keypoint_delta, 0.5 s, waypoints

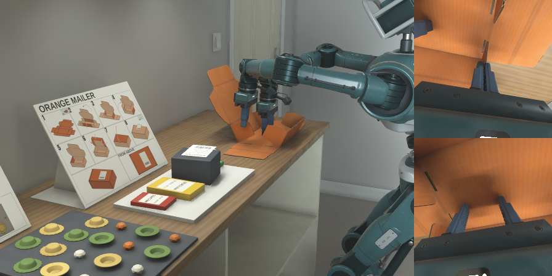R 239 533 2014, 0 100 0, -42 0 -91, 59. L 137 470 1882, -8 100 4, -44 0 -90, 2. Base. Camera 548, 0 27 96, 100 0 0

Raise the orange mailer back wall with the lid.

R499513502504499504499501496 L559535471430478539426478531 B500500500
